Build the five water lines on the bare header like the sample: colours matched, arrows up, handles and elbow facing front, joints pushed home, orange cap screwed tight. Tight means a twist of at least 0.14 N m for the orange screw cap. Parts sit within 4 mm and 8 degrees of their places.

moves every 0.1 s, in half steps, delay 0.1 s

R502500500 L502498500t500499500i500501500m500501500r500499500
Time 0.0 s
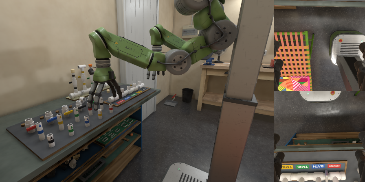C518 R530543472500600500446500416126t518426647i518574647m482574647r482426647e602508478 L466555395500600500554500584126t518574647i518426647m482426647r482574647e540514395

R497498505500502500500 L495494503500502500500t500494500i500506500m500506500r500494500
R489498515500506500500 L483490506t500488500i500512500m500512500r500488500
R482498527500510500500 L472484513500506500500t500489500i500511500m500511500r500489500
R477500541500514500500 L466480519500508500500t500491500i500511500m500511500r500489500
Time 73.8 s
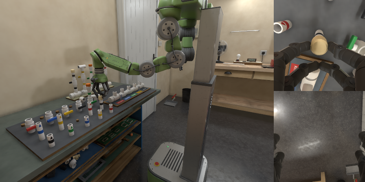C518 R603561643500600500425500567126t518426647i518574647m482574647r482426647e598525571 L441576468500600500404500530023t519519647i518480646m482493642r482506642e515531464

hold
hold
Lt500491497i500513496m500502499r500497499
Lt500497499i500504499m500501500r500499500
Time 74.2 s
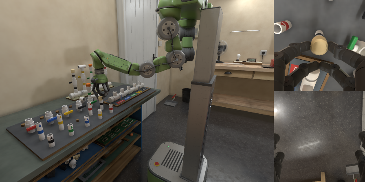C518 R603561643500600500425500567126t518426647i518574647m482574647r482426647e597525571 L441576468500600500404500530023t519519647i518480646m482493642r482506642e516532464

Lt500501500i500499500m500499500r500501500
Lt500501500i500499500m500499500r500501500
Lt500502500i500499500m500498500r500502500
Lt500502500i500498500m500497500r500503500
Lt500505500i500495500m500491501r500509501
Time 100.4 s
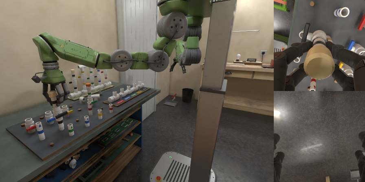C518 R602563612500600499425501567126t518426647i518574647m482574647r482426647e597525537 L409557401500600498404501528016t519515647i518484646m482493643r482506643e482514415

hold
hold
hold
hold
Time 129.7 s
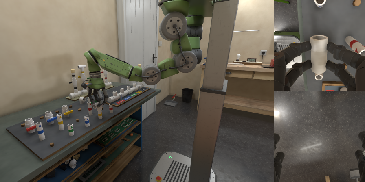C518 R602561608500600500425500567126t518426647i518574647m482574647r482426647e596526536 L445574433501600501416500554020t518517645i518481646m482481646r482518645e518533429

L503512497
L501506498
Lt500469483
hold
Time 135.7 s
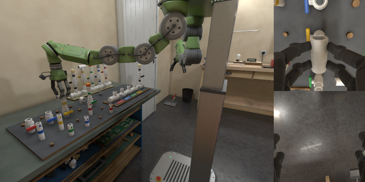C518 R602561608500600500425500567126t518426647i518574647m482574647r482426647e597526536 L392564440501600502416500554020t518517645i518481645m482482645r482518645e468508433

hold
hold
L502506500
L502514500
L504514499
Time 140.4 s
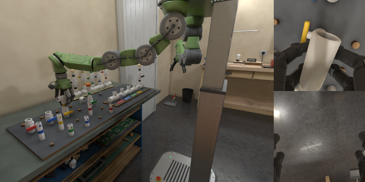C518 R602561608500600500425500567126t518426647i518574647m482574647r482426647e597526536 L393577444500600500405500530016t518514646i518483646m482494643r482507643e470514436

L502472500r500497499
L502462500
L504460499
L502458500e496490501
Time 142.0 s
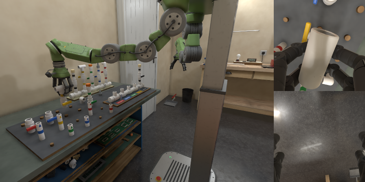C518 R602554608500600500425500567126t518426647i518574647m482574647r482426647e597519536 L393560444500600500405500530016t518514646i518483646m482493643r482507643e470505436

R502450500e499450502 L502448500e498448500
R500454500e499454502 L502452500e498452500
R502458500e498458500 L502456500e498456500
R502470500e500468500 L502468500e500462502
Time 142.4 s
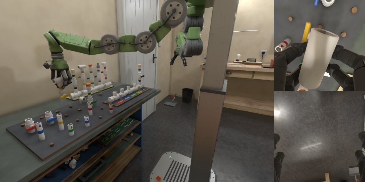C518 R602543608500600500425500567126t518426647i518574647m482574647r482426647e597508536 L393549444500600500405500530016t518514646i518483646m482493643r482507643e470494436

Re500484500 L504484499e500478502
R501496498
hold
R502498500
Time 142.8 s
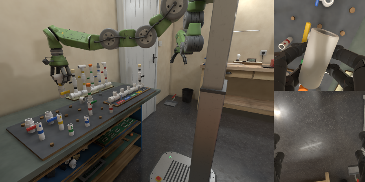C518 R602540608500600500425500567126t518426647i518574647m482574647r482426647e596504536 L393545444500600500405500530016t518514646i518483646m482493643r482507643e470490436

hold
L505496495
L514500476
L525504454
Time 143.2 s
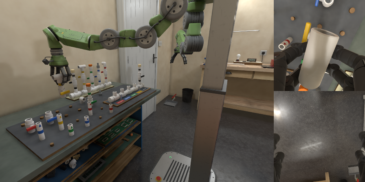C518 R602540608500600500425500567126t518426647i518574647m482574647r482426647e597504536 L393545444500600500405500530016t518514646i518483646m482493643r482507643e470490435

L538508432
L545508418
L549512409
L547512409
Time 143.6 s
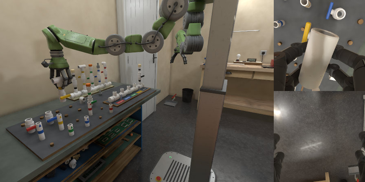C518 R602540608500600500425500567126t518426647i518574647m482574647r482426647e597504536 L401547429500600500405499530016t518514646i518483646m482493643r482507643e477496429

L547510416
L544510423
L537508435
L526504450
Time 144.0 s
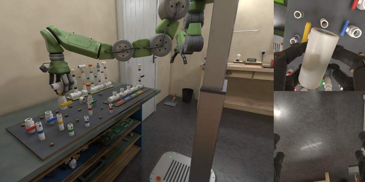C518 R602539608500600500425500567126t518426647i518574647m482574647r482426647e596504536 L410550412500600500405500530016t518514646i518483646m482493643r482507643e485503422

L515502471
L508500490
hold
hold
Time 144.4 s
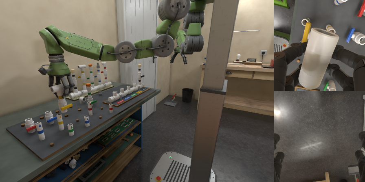C518 R602539608500600500425500567126t518426647i518574647m482574647r482426647e596504536 L413551407500600500405500530016t518514646i518483646m482493643r482507643e487504419

hold
hold
L481500505495500497500
L460502512488500495500
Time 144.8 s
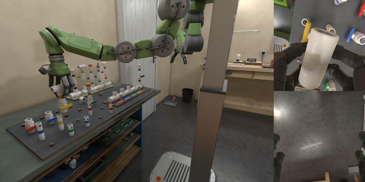C518 R602540608500600500425500567126t518426647i518574647m482574647r482426647e596504536 L413551408500600500405500530016t518514646i518483646m482493643r482507643e487504419

L454508516489500497500
L464518513493500498500
L481518507
L496514501
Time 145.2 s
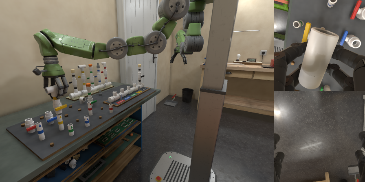C518 R602540608500600500425500566126t518426647i518574647m482574647r482426647e596504536 L404554410504600494405506529016t518514646i518483646m482493643r482507643e479500421

L504512499
L504514499
L502514500499500502500
L502512500
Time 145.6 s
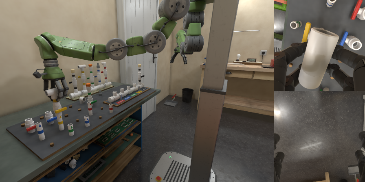C518 R602539608500600501425500567126t518426647i518574647m482574647r482426647e597504536 L404557410504600494405505530016t518514646i518483646m482493643r482507643e478501421

L502506501
hold
L502498500
hold
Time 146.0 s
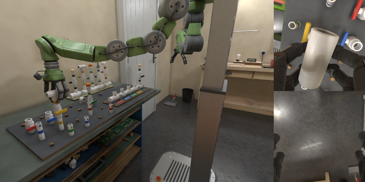C518 R602540608500600500425500567126t518426647i518574647m482574647r482426647e596504536 L404558410503600493405505530016t518514646i518483646m482493643r482507643e478502422

hold
L502504500
L502512500
L504514501
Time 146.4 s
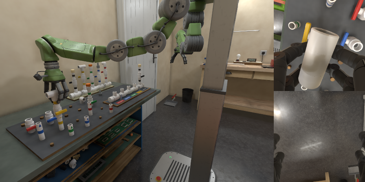C518 R602539608500600500425500567126t518426647i518574647m482574647r482426647e597504536 L404559410503600493405505529016t518514646i518483646m482493643r482507643e478503421

L504512501
L506514500
L506518500
L506524500
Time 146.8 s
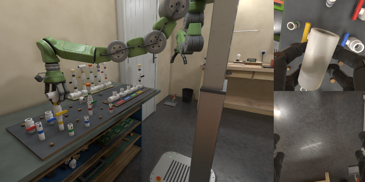C518 R602540608500600500425500567126t518426647i518574647m482574647r482426647e596504536 L404561410502600493405504529015t518514646i518483646m482493643r482507643e479504422

L508528498
L508528498
L508530498t500492498i500515495
L508530500t500491497i500514496
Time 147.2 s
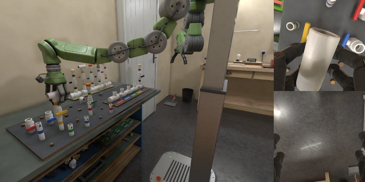C518 R603540608500600500425500567126t518426647i518574647m482574647r482426647e596504536 L404562410501600492405504530015t518514646i518482646m482493643r482507643e479505422

hold
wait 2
L508530498
L508532498
hold
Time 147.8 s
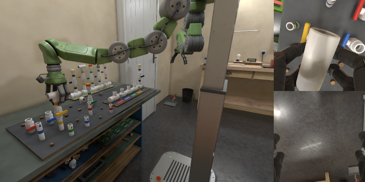C518 R603540608500600500425500567126t518426647i518574647m482574647r482426647e596504536 L404562410501600491405503530015t518513646i518482645m482493643r482507643e479505422

hold
L503514497
L499496496
L497482495
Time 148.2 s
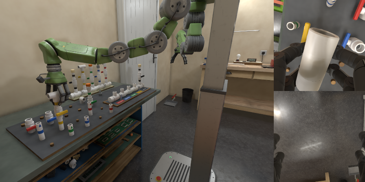C518 R603540608500600500425500567126t518426647i518574647m482574647r482426647e596504536 L404562411502600492405504530015t518513646i518482646m482493643r482507643e479505422

L499468496
L503444497
L509426502
L511406512
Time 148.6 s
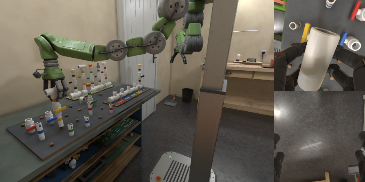C518 R602539608501600501425500567126t518426647i518574647m482574647r482426647e596504536 L403554410503600493405505530016t518514646i518482647m482493643r482507643e479502422

L519400526
L531414550
L547438572
L558466588
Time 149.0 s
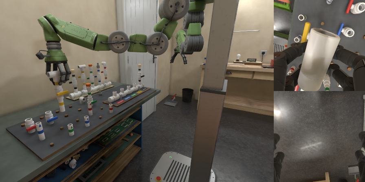C518 R602539608500600501425500567126t518426647i518574647m482574647r482426647e597504536 L408536417502600493405504530016t518514646i518482647m482494643r482507643e481494424

L564486597
L567498599
Re500502500 L565500599e553482536
L564502597
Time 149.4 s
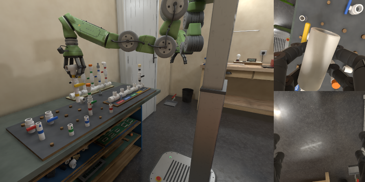C518 R602540608501600500425500567126t518426647i518574647m482574647r482426647e596504536 L421533437502600493405504530016t518514646i518482647m482494643r482507643e492493432

L562502598
L561506600e535504532
L559502602e529510534
L555502603
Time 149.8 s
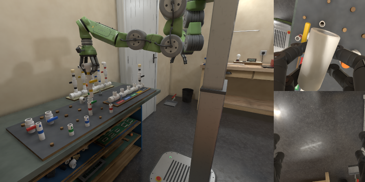C518 R602540608500600501425500567126t518426647i518574647m482574647r482426647e596504536 L433534457502600493405504530016t518514646i518482647m482494643r482507643e502491439

L553502604
L553502604
L557502601e514500538
L560500596e513506536
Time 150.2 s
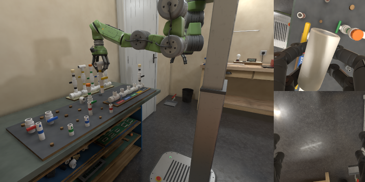C518 R602540608500600500425500567126t518426647i518574647m482574647r482426647e596504536 L443534479502600493405504529016t518514646i518482647m482494643r482507643e507491446

L564502595e517502535
L567498592e519494534
L572500589
L574500586
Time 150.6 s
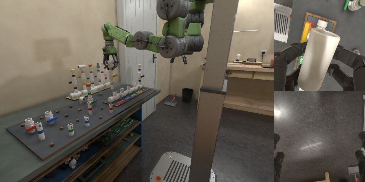C518 R602540608500600500425500567126t518426647i518574647m482574647r482426647e596504536 L457535499502600493405505530016t518514646i518482647m482494643r482507643e511491453

L574500586
L574500586
L574500586
L573500584
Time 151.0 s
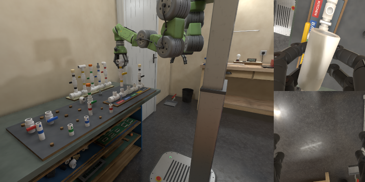C518 R602540608500600500425500567126t518426647i518574647m482574647r482426647e596504536 L472535518503600493405505530016t518514646i518482647m482494643r482507643e515489461

L573500584
L574500586
L573498584
Re500498502 L573498583e517494558
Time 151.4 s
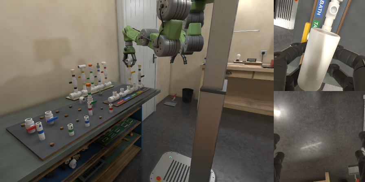C518 R602540608500600500425500567126t518426647i518574647m482574647r482426647e596504536 L487535536503600492405505529016t518514646i518482647m482494643r482507643e519487471

L567500578
L556500566
L544496551
L523498525
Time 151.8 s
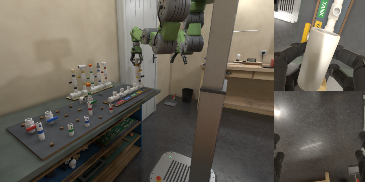C518 R602540608500600500425500567126t518426647i518574647m482574647r482426647e596504536 L500536552503600492405505529016t518514646i518482647m482494643r482507643e522484483

L508498506
hold
hold
hold
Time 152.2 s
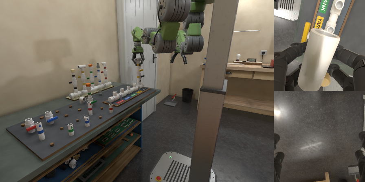C518 R602540608500600500425500567126t518426647i518574647m482574647r482426647e596504536 L502536555503600493405505530016t518514646i518482647m482494643r482507643e523483486

hold
L499498496
L499498494
hold
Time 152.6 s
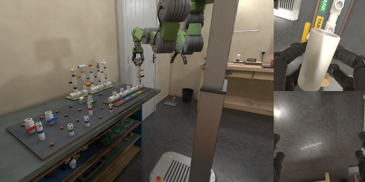C518 R602540608500600500425500567126t518426647i518574647m482574647r482426647e596504536 L502536555503600493405505530016t518514646i518482647m482494643r482507643e523484486

hold
hold
hold
hold
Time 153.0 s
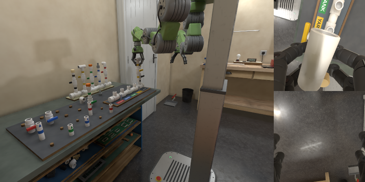C518 R602540608500600500425500567126t518426647i518574647m482574647r482426647e596504536 L502536554503600493405505530016t518514646i518482647m482494643r482507643e523484485

hold
L480500503
L461504508499500502500
L457512509497500503500i500515494
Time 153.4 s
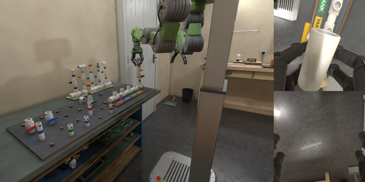C518 R603540608500600500425500567126t518426647i518574647m482574647r482426647e596504536 L499536555503600493405505530016t518514646i518482647m482494643r482507643e522484486

L467518507
L482518503
L496514499
L503512497
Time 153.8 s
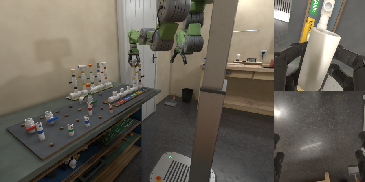C518 R602540609500600500425500567126t518426647i518574647m482574647r482426647e596504536 L493540557502600491405505529015t518514646i518483646m482494643r482507643e519484490

L503512495
L501514496
L499512496
L500508498
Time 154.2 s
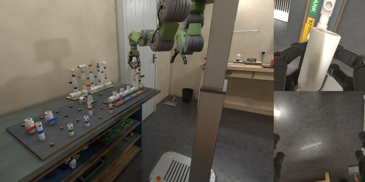C518 R602540608500600500425500567126t518426647i518574647m482574647r482426647e596504536 L493543557502600492405504529015t518514646i518483646m482494643r482507643e519486489

hold
hold
hold
hold
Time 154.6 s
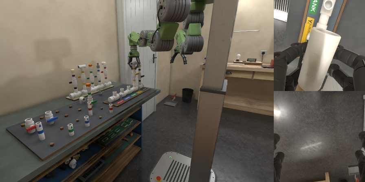C518 R602540608500600500425500567126t518426647i518574647m482574647r482426647e596504536 L493544557502600492405504529015t518514646i518483646m482494643r482507643e519487489

hold
L501504496
L501512496
L501514496
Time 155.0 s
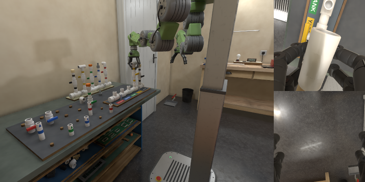C518 R602540608500600500425500567126t518426647i518574647m482574647r482426647e596504536 L493545557502600492405504529015t518514646i518483646m482494643r482507643e519487489

L501512498
L501514496
L501516496
L501522496
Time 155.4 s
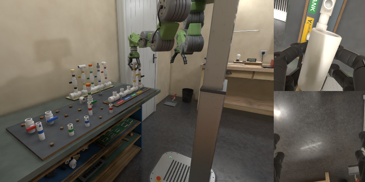C518 R603540608500600500425500567126t518426647i518574647m482574647r482426647e596504536 L493546557501600492405504530015t518514646i518483646m482494643r482507643e519488489

L501526496
L500530494
L501532496i500515496
L501534496
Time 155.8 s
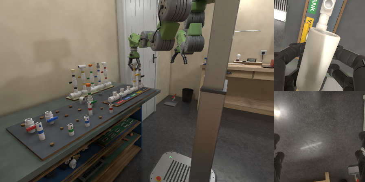C518 R603539608500600501425500567126t518426647i518574647m482574647r482426647e596504536 L493547557501600492405503530015t518513646i518482645m482494643r482507643e519488490

hold
hold
Lt500496499i500508499m500502500r500498500
Lt500501500i500501500m500501500r500499500
Li500499500m500499500r500501500
